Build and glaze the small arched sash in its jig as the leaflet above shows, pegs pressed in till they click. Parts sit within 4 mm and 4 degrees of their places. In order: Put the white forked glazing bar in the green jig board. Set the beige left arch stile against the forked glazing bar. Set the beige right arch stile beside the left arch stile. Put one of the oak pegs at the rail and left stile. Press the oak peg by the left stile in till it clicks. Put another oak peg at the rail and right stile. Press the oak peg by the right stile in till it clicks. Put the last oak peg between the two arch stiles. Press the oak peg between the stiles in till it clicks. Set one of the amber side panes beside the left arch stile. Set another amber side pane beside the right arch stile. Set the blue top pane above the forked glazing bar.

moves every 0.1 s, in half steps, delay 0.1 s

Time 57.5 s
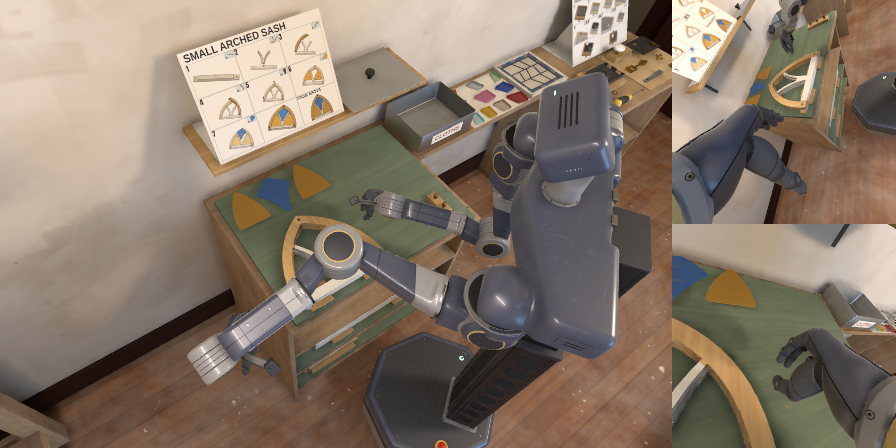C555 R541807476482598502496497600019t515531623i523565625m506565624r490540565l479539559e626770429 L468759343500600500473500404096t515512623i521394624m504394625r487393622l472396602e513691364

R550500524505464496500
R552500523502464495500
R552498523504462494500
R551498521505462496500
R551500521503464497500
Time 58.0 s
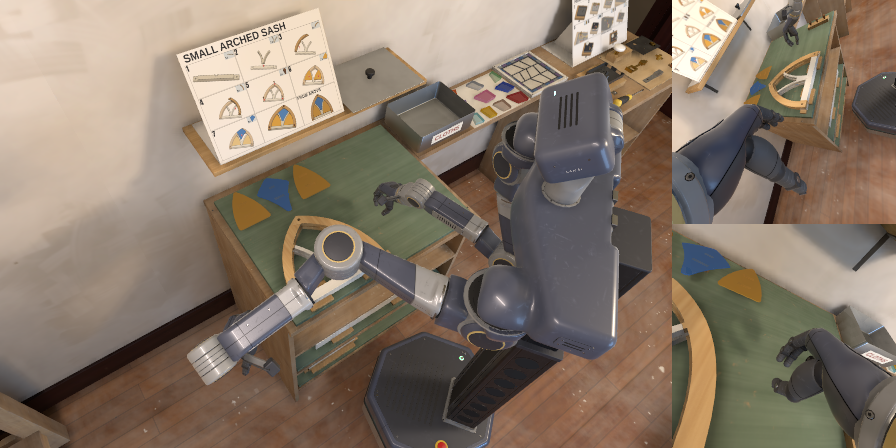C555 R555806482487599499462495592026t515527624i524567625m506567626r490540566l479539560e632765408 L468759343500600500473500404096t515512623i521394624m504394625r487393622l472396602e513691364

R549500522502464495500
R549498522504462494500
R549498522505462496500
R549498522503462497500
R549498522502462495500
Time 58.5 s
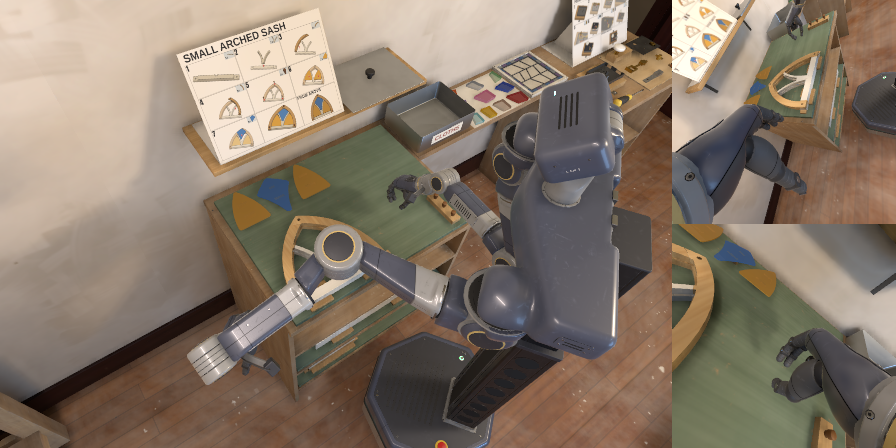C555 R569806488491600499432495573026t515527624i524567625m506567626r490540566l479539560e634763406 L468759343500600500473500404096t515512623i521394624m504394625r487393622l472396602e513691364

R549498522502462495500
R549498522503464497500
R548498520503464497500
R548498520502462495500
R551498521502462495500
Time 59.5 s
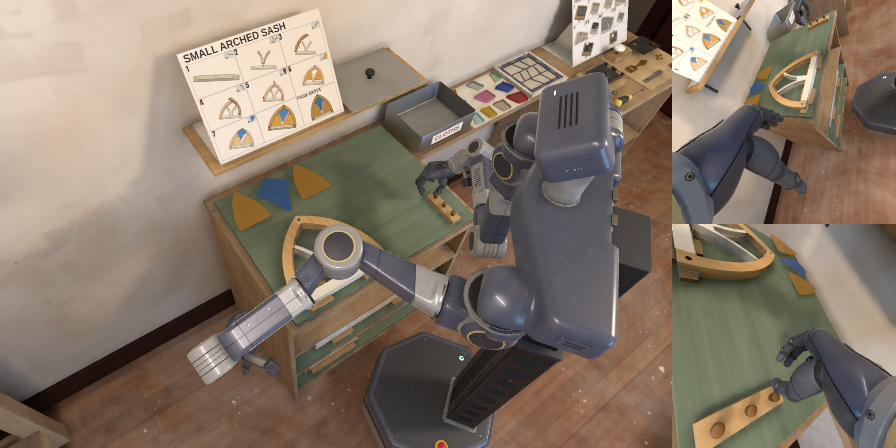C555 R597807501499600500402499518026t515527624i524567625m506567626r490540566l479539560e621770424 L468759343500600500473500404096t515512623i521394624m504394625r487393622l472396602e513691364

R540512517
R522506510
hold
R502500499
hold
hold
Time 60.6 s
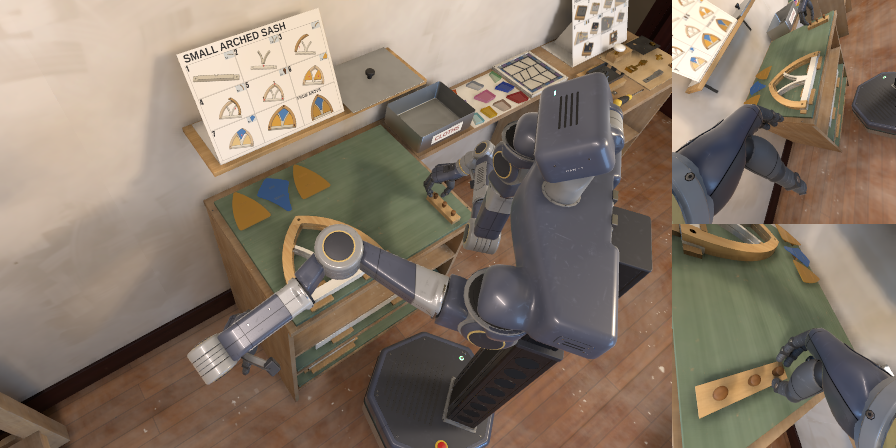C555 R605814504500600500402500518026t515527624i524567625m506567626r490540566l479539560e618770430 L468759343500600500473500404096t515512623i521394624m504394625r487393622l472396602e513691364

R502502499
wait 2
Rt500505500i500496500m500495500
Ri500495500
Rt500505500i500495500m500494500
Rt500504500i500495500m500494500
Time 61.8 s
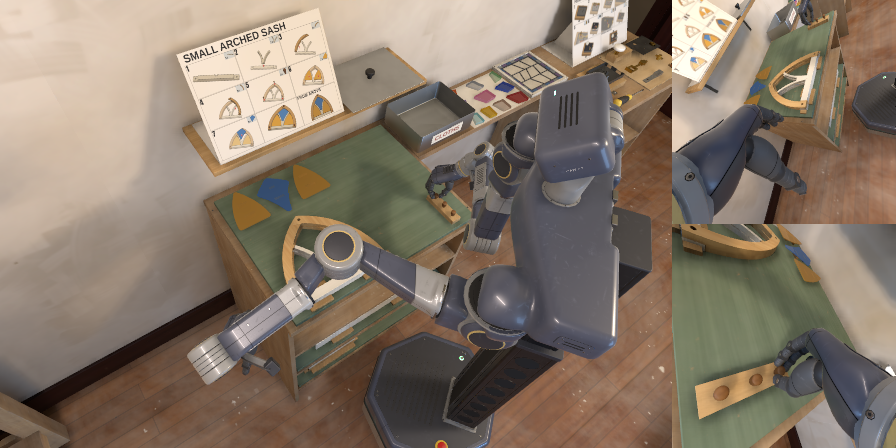C555 R605815504500600500402500518010t515533625i524558626m506558626r490540566l479539560e618770429 L468759343500600500473500404096t515512623i521394624m504394625r487393622l472396602e513691364

Rt501510498i499499499m500495499r500501498l500500498
Rt501508498i499500499r500500497
Ri499498499r500500497l501500497
Rr500500497
Rl501501498
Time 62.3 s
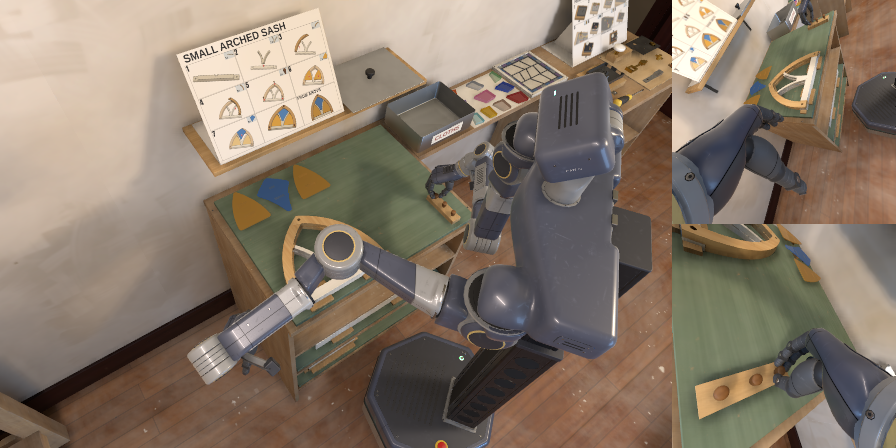C555 R605815504500600500402500518009t515534624i524558626m507557626r490540563l479539557e618770429 L468759343500600500473500404096t515512623i521394624m504394625r487393622l472396602e513691364

hold
R502498499r500501498l500501498
R502486499m499495498
R502472499
R502464499i500497499r500501499l500500499
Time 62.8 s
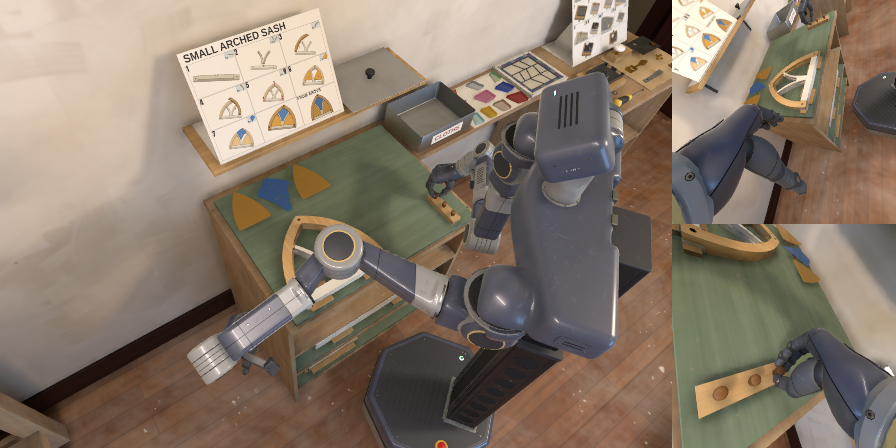C555 R605813504500600500402500518009t515534624i523558625m506557626r490541560l479540554e618770429 L468759343500600500473500404096t515512623i521394624m504394625r487393622l472396602e513691364

R502460499
R501460497
R502468499
R502482499
hold
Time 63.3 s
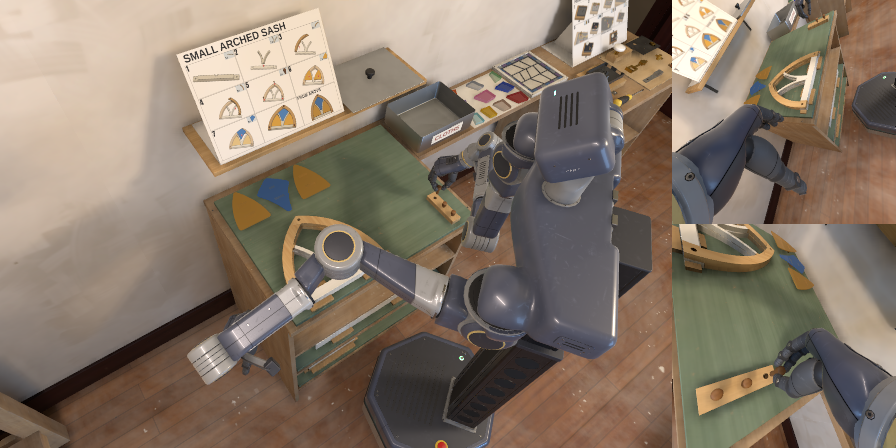C555 R605804504500600500402500518008t516534624i524557625m506556626r490542559l479540554e617770431 L468759343500600500473500404096t515512623i521394624m504394625r487393622l472396602e513691364

Rt499506499
hold
hold
R480498480
R458498460
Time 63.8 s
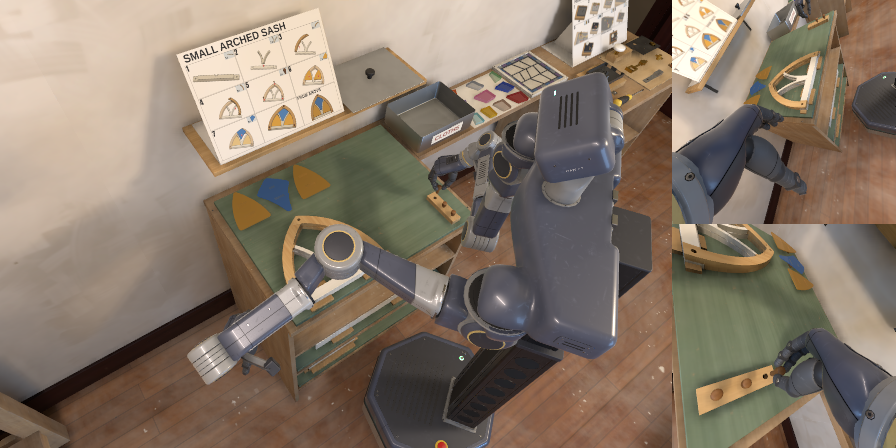C555 R604803504500600500402500518008t515533625i524557625m506556626r490542559l479540554e617770431 L468759343500600500473500404096t515512623i521394624m504394625r487393622l472396602e513691364

R444498442
R433498433
R430500431e541484436
R428500431
R428498431
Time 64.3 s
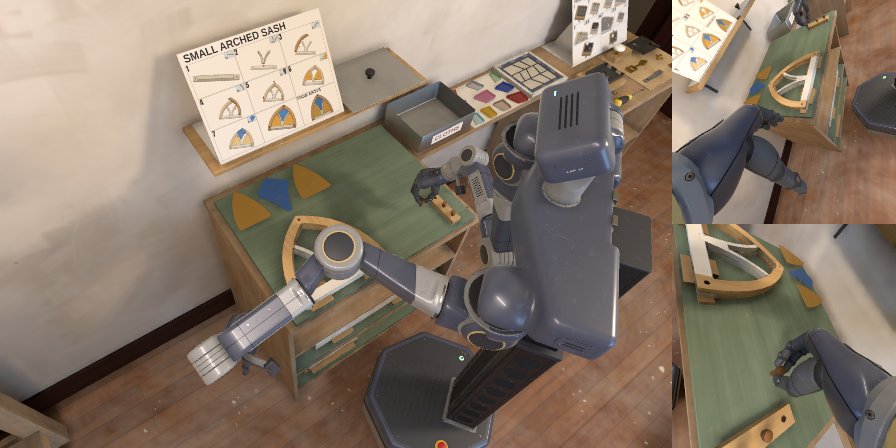C555 R586803487501600500402501518008t515533625i524557625m506556626r490542559l479540554e627767415 L468759343500600500473500404096t515512623i521394624m504394625r487393622l472396602e513691364

R427498430
R430500431
R430500431
R428498431
R428498431
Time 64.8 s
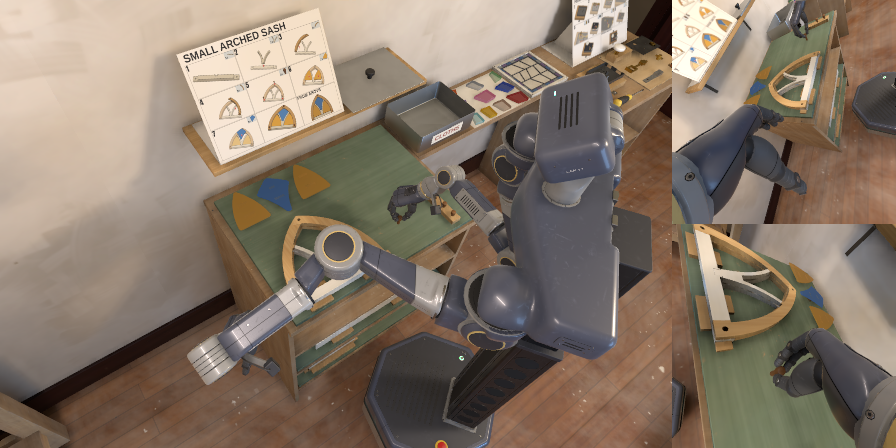C555 R566803468501600500402501518008t515533625i524557625m506556626r490542559l479540554e638763407 L468759343500600500473500404096t515512623i521394624m504394625r487393622l472396602e513691364

R430498431
R430500431e498508521
R428500431t498506498i499499500e488512527
R429498433
R428498431
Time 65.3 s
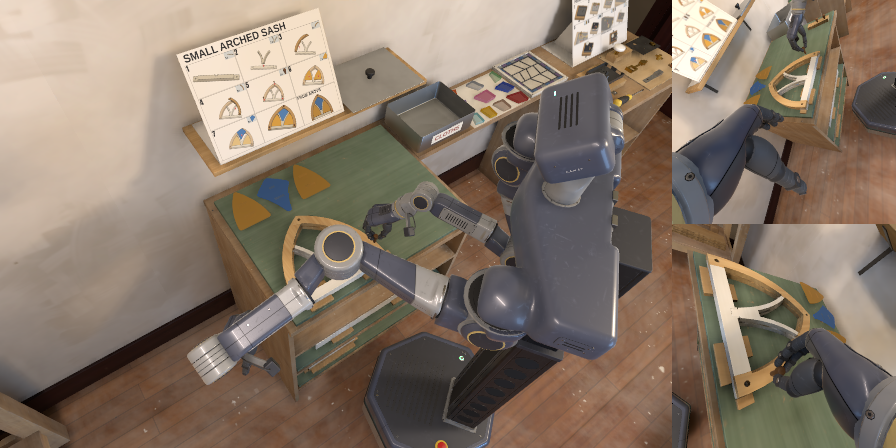C555 R545803449501600500402501518009t515534625i524557625m506557626r490542559l479540554e640764412 L468759343500600500473500404096t515512623i521394624m504394625r487393622l472396602e513691364

R428498431
R428498431
R430498431t500507498i500498499m500494497
R430498431r499500499
R430498431t500508498l500501499
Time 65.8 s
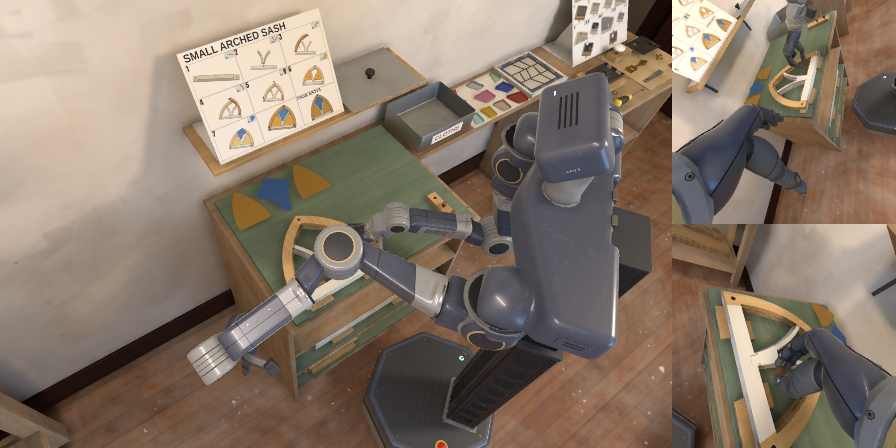C555 R524803430501600501402501517008t514534624i524557625m506556626r490542559l479540554e628770430 L468760343500600500473500404096t515512623i521394624m504394625r487393622l472396602e513691364

R429498433r500500498
R428498431
R428498431
R430498431
R433498433
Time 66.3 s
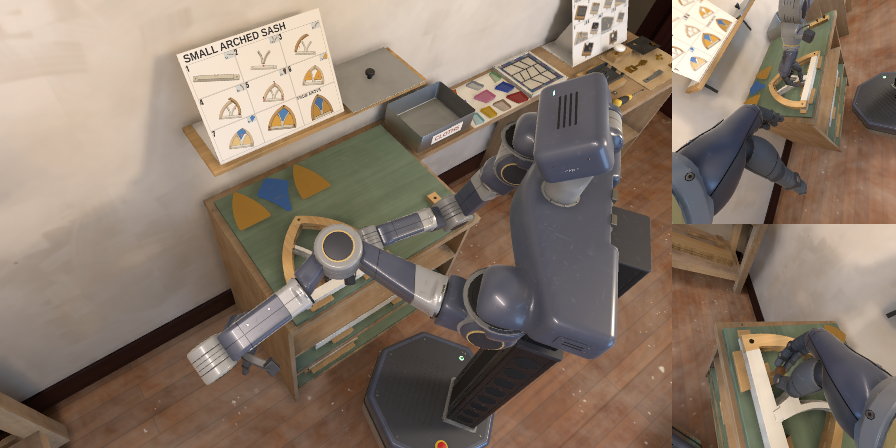C555 R504803411501600501402501518008t514534625i524557625m506556626r490542557l478541553e599766447 L468760343500600500473500404096t515512623i521394624m504394625r487393622l472396602e513691364

R438500440
R458514460
R483526481
R498518496
R503504501
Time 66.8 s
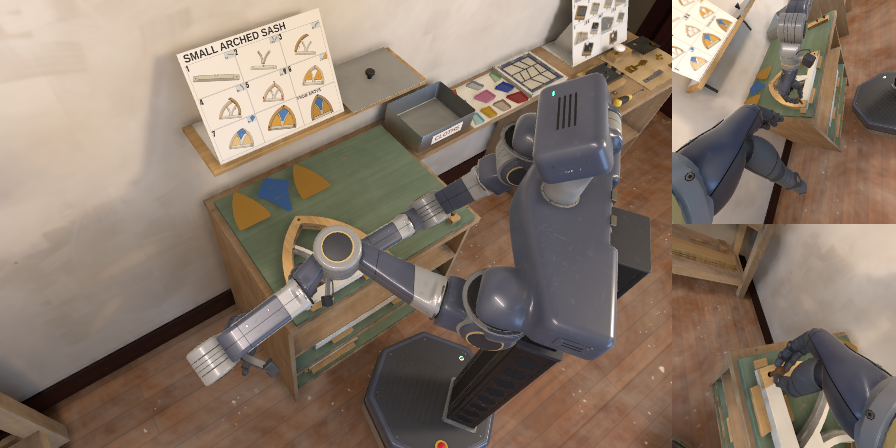C555 R491807399501600501402501518008t514534625i524557625m506556626r490542557l478541553e581758443 L468760343500600500473500404096t515512623i521394624m504394625r487393622l472396602e513691364

R503500503
hold
hold
hold
hold
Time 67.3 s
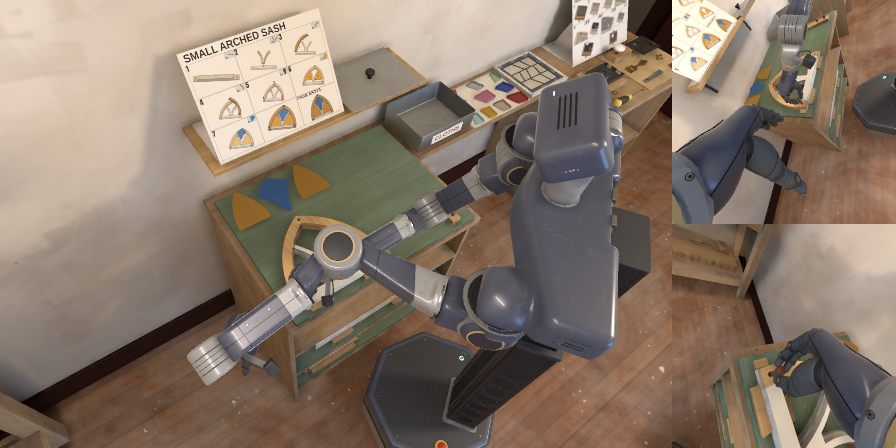C555 R491807399500600500402500518008t514534625i524557625m506556626r490542557l478541553e581759443 L468760343500600500473500404096t515512623i521394624m504394625r487393622l472396602e513691364

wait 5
R502500504499500498500
R500502504498500496500
R499504503
R502506499
R503506501
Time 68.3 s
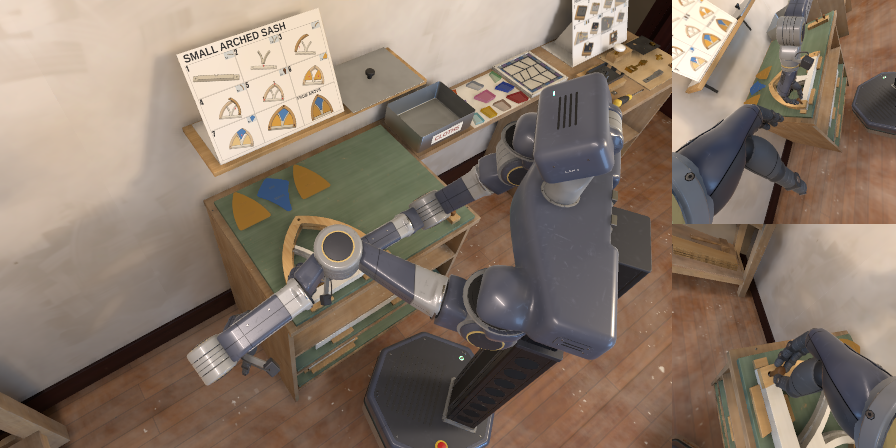C555 R491808400502600500402502518008t514534625i524557625m506556626r490542557l478541553e580758443 L468760343500600500473500404096t515512623i521394624m504394625r487393622l472396602e513691364

R503506501
R503504501
hold
hold
hold
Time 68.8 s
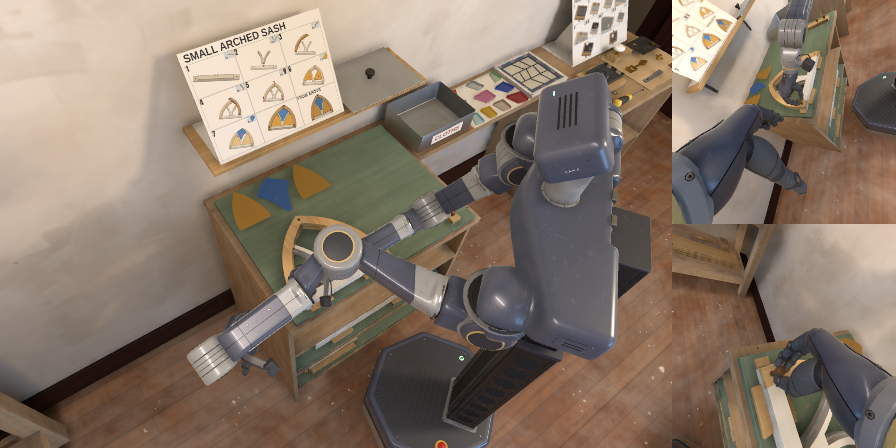C555 R491809400502600500402502518008t514534625i524557625m506556626r490542557l478541553e580758443 L468760343500600500473500404096t515512623i521394624m504394625r487393622l472396602e513691364

hold
R502500499502500499500
R502504499
R502504499503500501500
R503506501
R503506501
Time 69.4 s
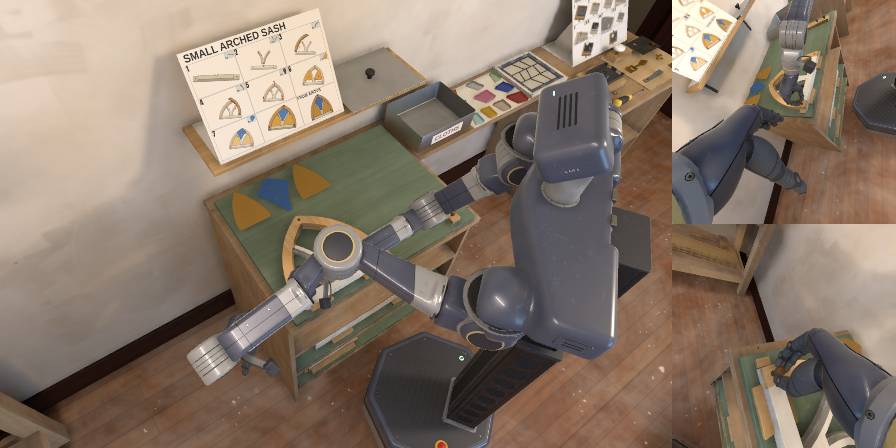C555 R491810399502600501402502518008t514534625i524557625m506556626r490542557l478541553e580758442 L468760343500600500473500404096t515512623i521394624m504394625r487393622l472396602e513691364

R503506503
R503506503
hold
hold
Rt500505499m500495498
Rt500502500i500499500m500498500
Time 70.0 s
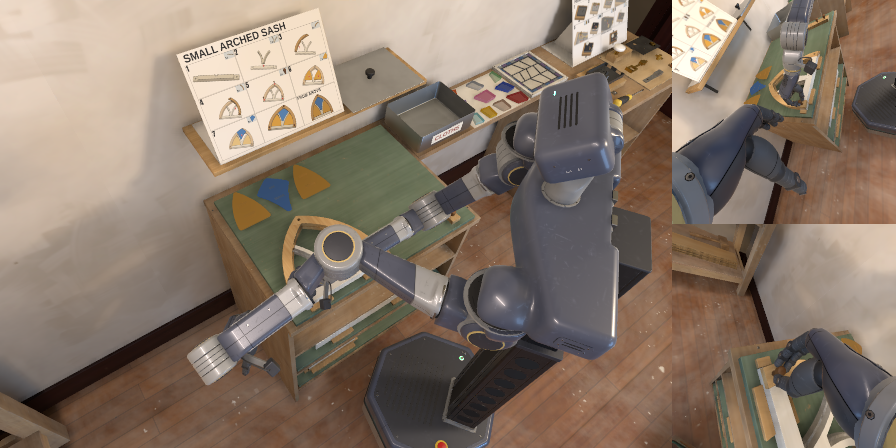C555 R491811399502600501402501518008t514534625i524557625m506556625r490542557l478541553e580758442 L468760343500600500473500404096t515512623i521394624m504394625r487393622l472396602e513691364

Rt500499500i500501500m500501500
Rt500498500i500503500m500503500
Rt500497500i500504500m500504500
R503498501t500496500i500505500m500505500
Rt500495499i500507500m500509500r500499504l500498502
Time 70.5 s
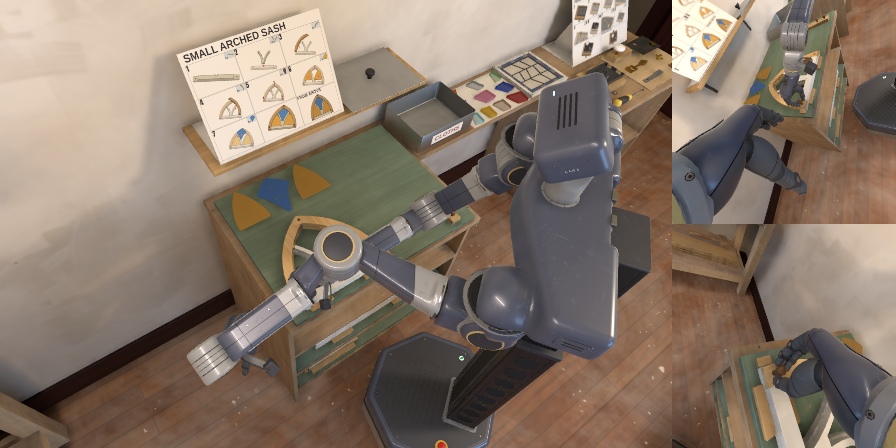C555 R491812400502600501402502518013t514531625i524560625m506559626r490542557l478541553e580758442 L468760343500600500473500404096t515512623i521394624m504394625r487393622l472396602e513691364

Ri500506500l500499504
R503498501t501498500
Rr500500502l500500503
Rr500500502
Rl500500502
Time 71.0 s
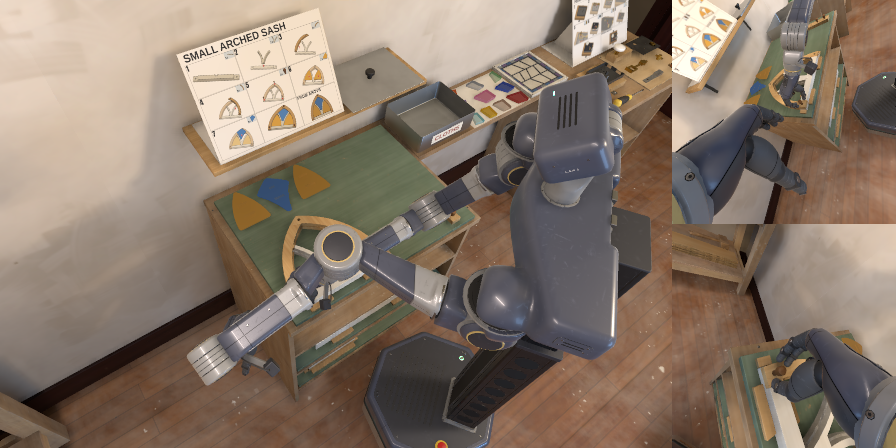C555 R491811400502600501402502518026t515526625i524567625m506568626r490541562l478540557e580758442 L468760343500600500473500404096t515512623i521394624m504394625r487393622l472396602e513691364

Rr500500502
Rr500500502l501500501
Rr500500502
R503496501
R503482501r500499501l500499501
R499468503e488492508
R485472506499500503500
R475486509
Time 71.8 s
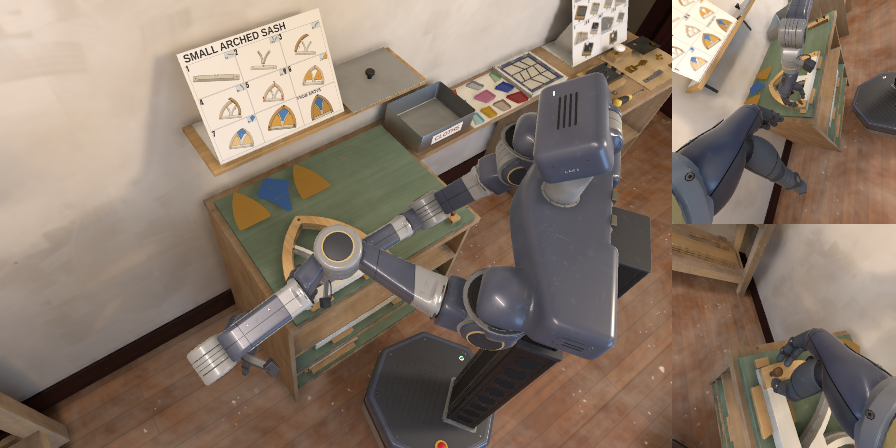C555 R491808400502600501402502518026t515526625i524567625m506568626r490540566l478539559e579758443 L468760343500600500473500404096t515512623i521394624m504394625r487393622l472396602e513691364

R478502505499500503500
R488510503
R497514503
R502518504
R503520503
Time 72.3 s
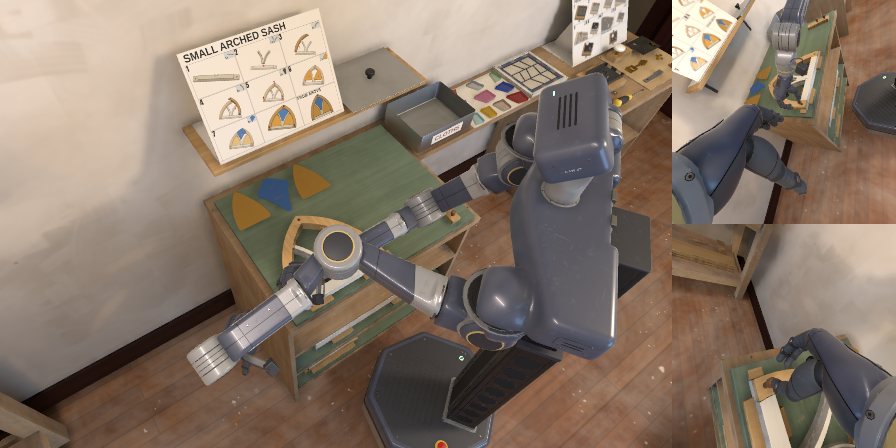C555 R486808401500600501402500518027t515525625i524567625m506568626r490540566l478539560e576756443 L468759343500600500473500404096t515512623i521394624m504394625r487393622l472396602e513691364

R503522503t500502499
R503526503
R503528503t501505499
R503522503
Rt502506500
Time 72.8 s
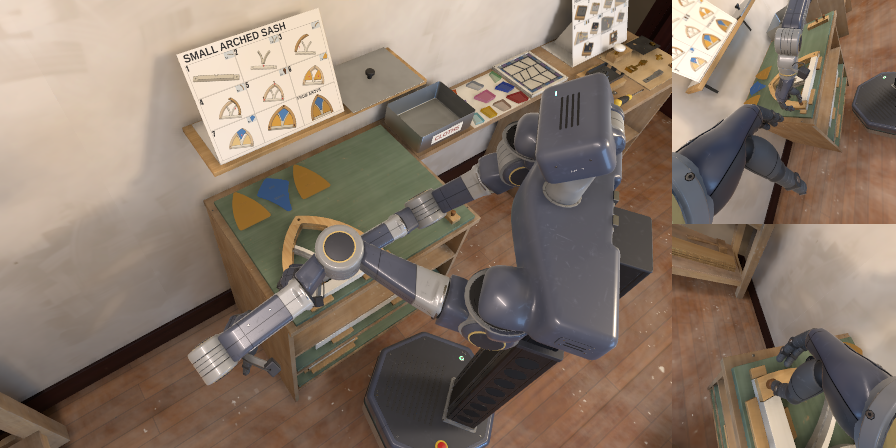C555 R486811401501600500402500518030t514523624i524567625m506568626r490540566l478539560e576756442 L468759343500600500473500404096t515512623i521394624m504394625r487393622l472396602e513691364

Rt502507500
Rt502508499
Rt503508499
Rt503508499
R504510505t503509499
R509490509
R520470515t503509499
R547470536t500503499
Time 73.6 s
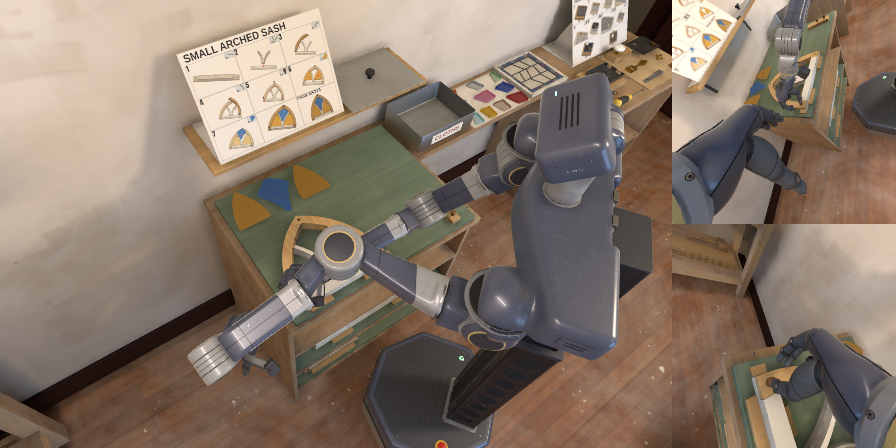C555 R487811401501600500402501518024t516528624i524567625m506568626r490540566l478539560e577756442 L468760343500600500473500404096t515512623i521394624m504394625r487393622l472396602e513691364

R577486555t499496500
R592496564t498494501
R593498566e612538507
R591500567
R588500566
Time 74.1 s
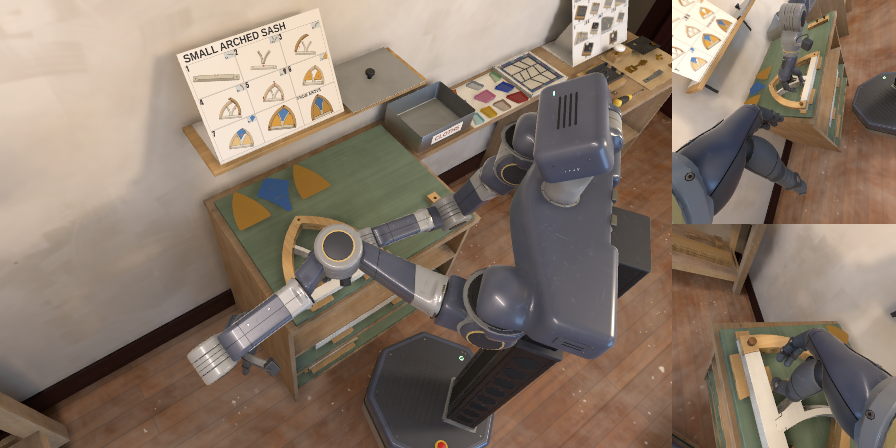C555 R505807415500600500402499518025t515527624i524567625m506568626r490540566l478539560e601766447 L468759343500600500473500404096t515512623i521394624m504394625r487393622l472396602e513691364

R588498564
R588498566
R590498565500500500500
R590500565
R588500566
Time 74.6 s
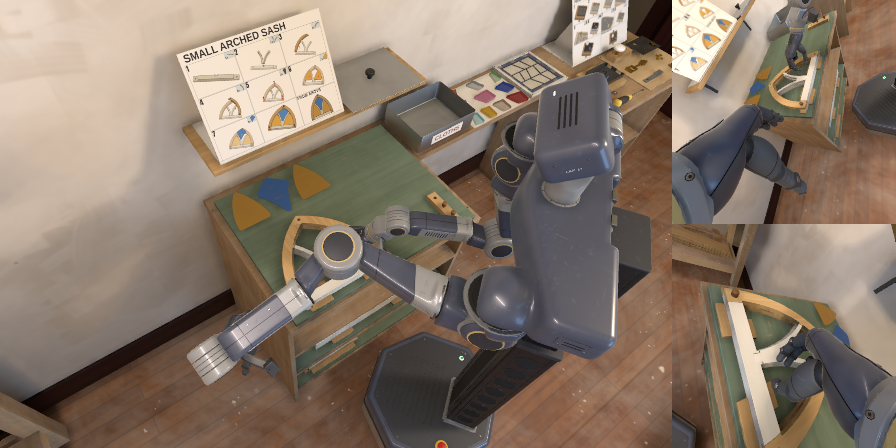C555 R529806433499600500402499518026t515526625i524567625m506568626r490540566l478539560e632769424 L468759343500600500473500404096t515512623i521394624m504394625r487393622l472396602e513691364

R588500566
R588500566
R588500566
R588498566
R588498566
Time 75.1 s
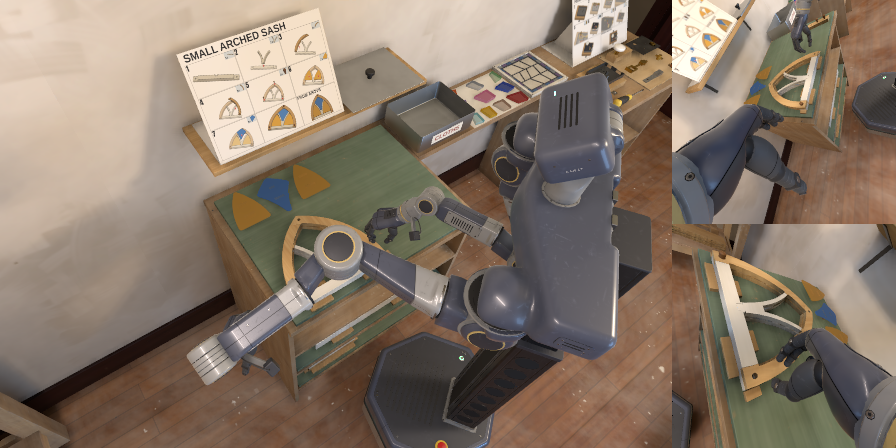C555 R553806451499600500402499518026t515526625i524567625m506568626r490540566l478539560e643761406 L468760343500600500473500404096t515512623i521394624m504394625r487393622l472396602e513691364

R588500566e508494492
R588500566e503498501
R586498567
R588500566
R588500564
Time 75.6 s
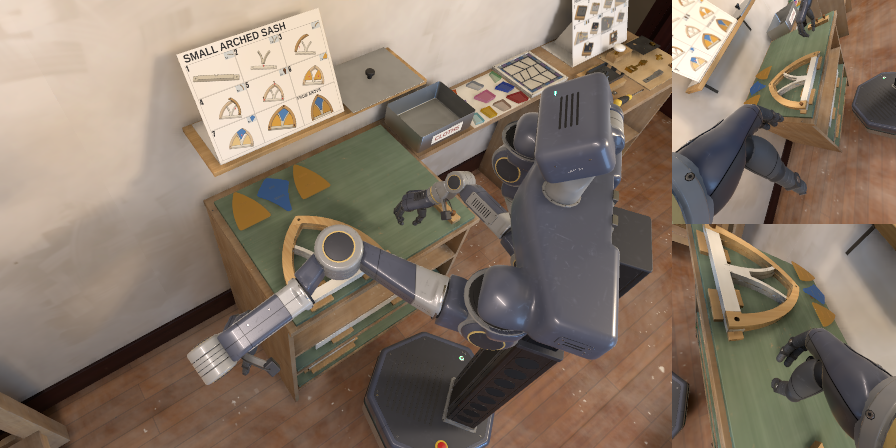C555 R577806469499600500402499518026t515526625i524567625m506568626r490540566l478539560e644759403 L468759343500600500473500404096t515512623i521394624m504394625r487393622l472396602e513691364

R588500564
R585502563
R579504559
R568510551
R559516544
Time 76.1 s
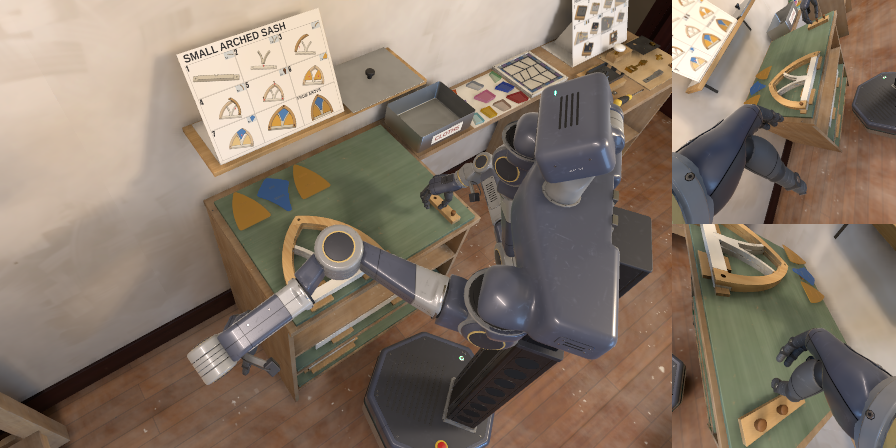C555 R600806486499600500402499518026t515526625i524567625m506568626r490540566l478539560e634765411 L468759343500600500473500404096t515512623i521394624m504394625r487393622l472396602e513691364

R548516534
R535512524
R521506513
hold
hold
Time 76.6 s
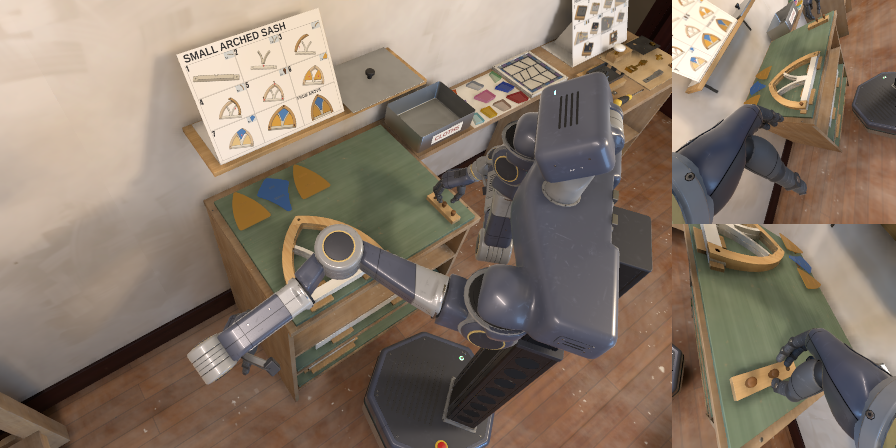C555 R611809495499600500402499518026t515526625i524567625m506568626r490540566l478539560e624769421 L468759343500600500473500404096t515512623i521394624m504394625r487393622l472396602e513691364

hold
hold
hold
hold
R499500498
hold
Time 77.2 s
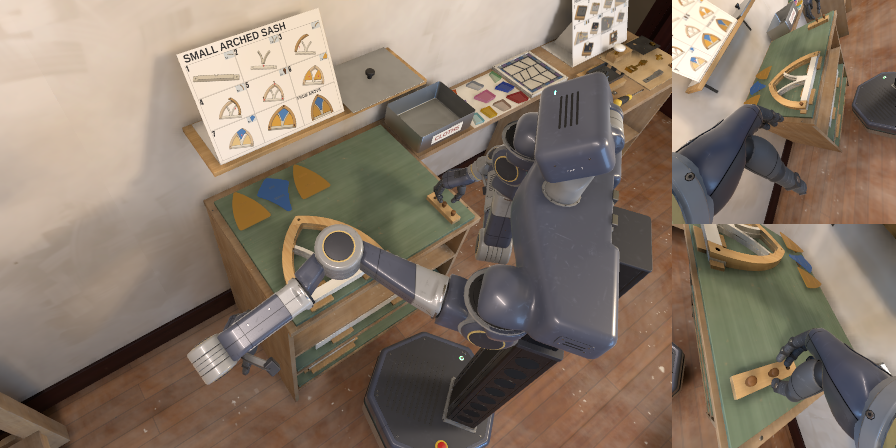C555 R611809495500600500402500518026t515526625i524567625m506568626r490540566l478539560e624769421 L468759343500600500473500404096t515512623i521394624m504394625r487393622l472396602e513691364

R502500499
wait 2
R500512500
R500524500
R502526499
R502522499
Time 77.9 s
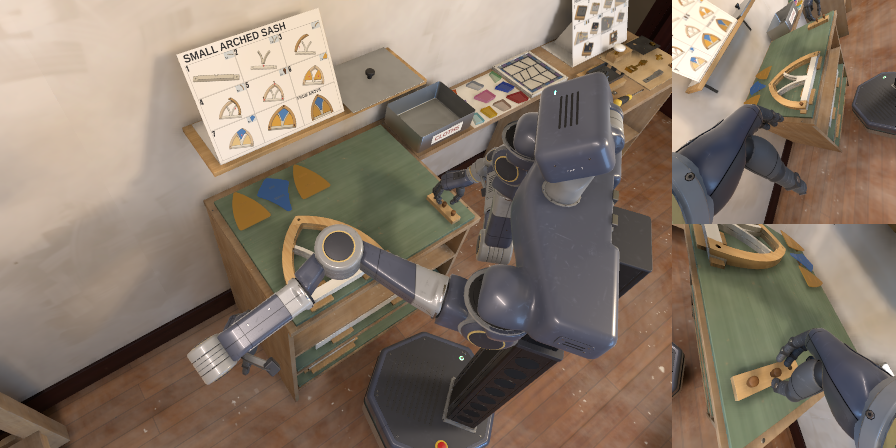C555 R611812495500600500402500518026t515526625i524567625m506568626r490540566l478539560e625769420 L468759343500600500473500404096t515512623i521394624m504394625r487393622l472396602e513691364

R502512499
hold
hold
Rt500506500i500496500m500495500
hold
Rt500506500i500496500m500494500
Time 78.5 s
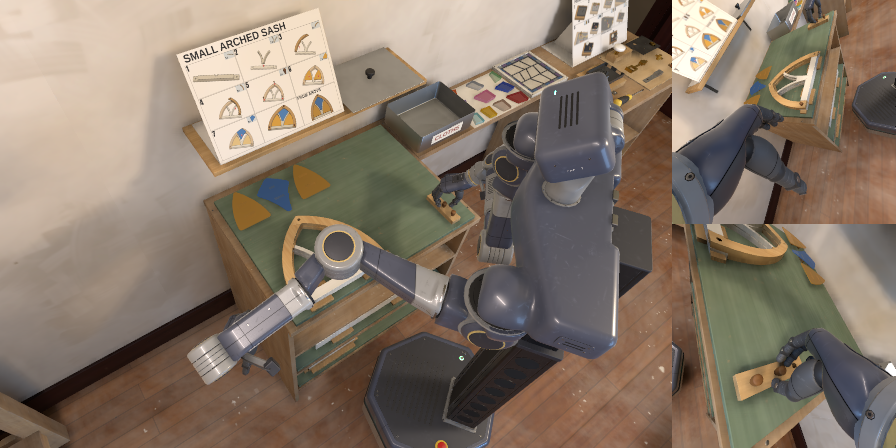C555 R611815495500600500402500518024t515527625i524566625m506567626r490540566l478539560e625769420 L468759343500600500473500404096t515512623i521394624m504394625r487393622l472396602e513691364

Rt500505500i500496500m500494500
Rt500505500i500496500m500494500
Rt500505500i500495500m500494500
Rt500500499i500495500m500500499
Ri500495500
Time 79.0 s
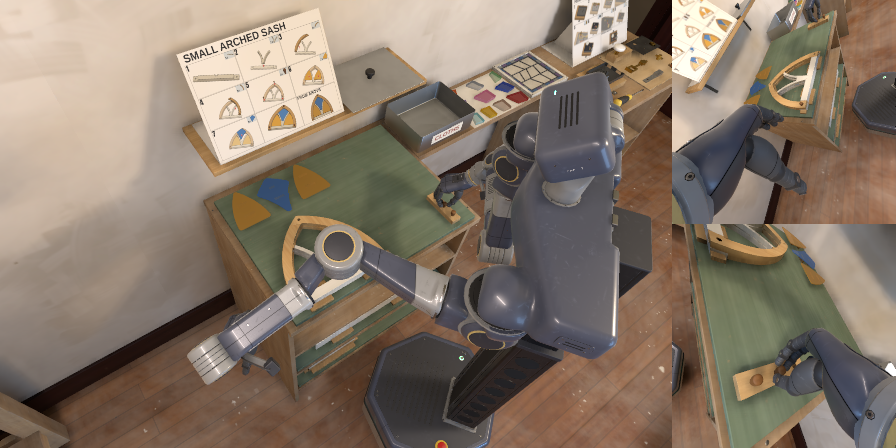C555 R611815495500600500402500518010t515534625i524559625m506559626r490540566l478539560e625769420 L468759343500600500473500404096t515512623i521394624m504394625r487393622l472396602e513691364

hold
Rt500508499i499500500m500495499
Rt501510498i499500499r500500498l501500497
Rt501508499r500500497
Ri500497498r500500497
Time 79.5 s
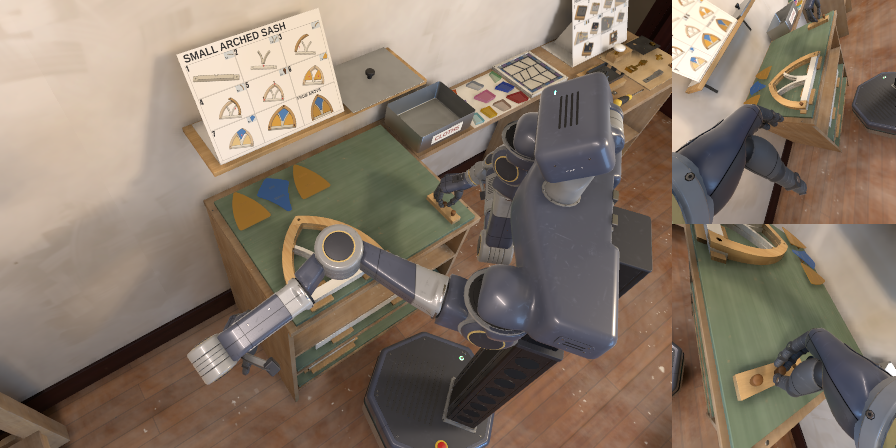C555 R611815495500600500402500518008t515535625i524558626m506559626r490540565l479539559e625769420 L468759343500600500473500404096t515512623i521394624m504394625r487393622l472396602e513691364

Rt500506498m500495498r500500497l500501498
Ri499497499r500501498
Ri499498500r500501498l500501498
hold
R503494501t499507498r499501498
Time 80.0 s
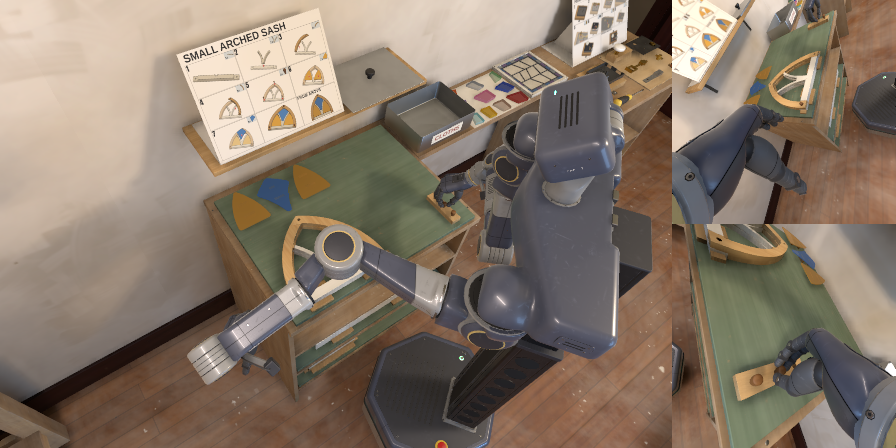C555 R611815495500600500402500518008t516535625i524557625m506559626r490540561l479540555e625769420 L468759343500600500473500404096t515512623i521394624m504394625r487393622l472396602e513691364

R503482501l500500499
R502468499m500494497
R502460499t500507498r500501499
R502458499
R502464499l500501499
